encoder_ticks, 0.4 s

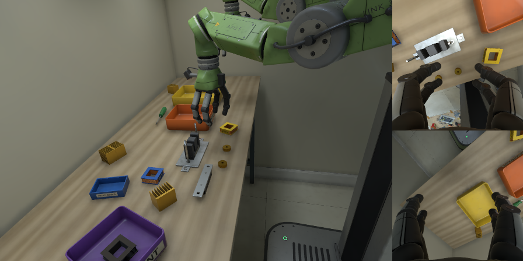R joints 35 -20 87 49 110 159 18, 408 -431 229, 0 0 -100, 55 84 0, 126, tips 18 -74 147, 18 74 147, -18 74 147, -18 -74 147. L joints -33 -31 88 42 41 -122 144, 401 -10 117, 0 1 -100, -36 -93 -1, 63, tips 19 40 146, 18 -40 146, -18 -40 146, -18 40 146. Torso joints 780. Base. Camera 212 621 435, 32 -81 -49, -95 -31 -11
2451,1824,3038,2609,3303,3858,2252,126,18,-74,147,18,74,147,-18,74,147,-18,-74,147,1669,1695,3046,2523,2520,660,3689,63,19,40,146,18,-40,146,-18,-40,146,-18,40,146,780,0,0,2048

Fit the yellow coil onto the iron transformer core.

2451,1824,3038,2609,3303,3858,2251,126,18,-74,147,18,74,147,-18,74,147,-18,-74,147,1527,1862,2939,2407,2476,751,3773,64,19,40,146,18,-40,146,-18,-40,146,-18,40,146,780,0,0,2048
